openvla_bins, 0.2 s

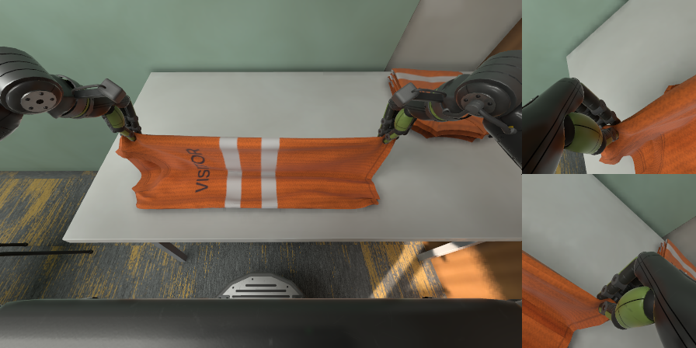R 298 -91 494, 0 58 82, -1 -82 58, 0, tips 13 39 124, 22 51 126, 2 50 125, -12 47 122, -27 49 109. L -305 -97 497, 1 57 82, 0 82 -57, 0, tips 13 -39 124, 22 -51 126, 2 -49 125, -12 -47 122, -28 -49 110. Base. Head 0 56. Camera 1319, 0 -56 -83

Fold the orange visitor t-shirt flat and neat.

128 128 144 124 128 128 0 128 128 128 128 128 128 128 128 128 128 128 128 128 128 128 128 128 144 124 128 128 0 128 128 128 128 128 128 128 128 128 128 128 128 128 128 128 128 128 128 128 128
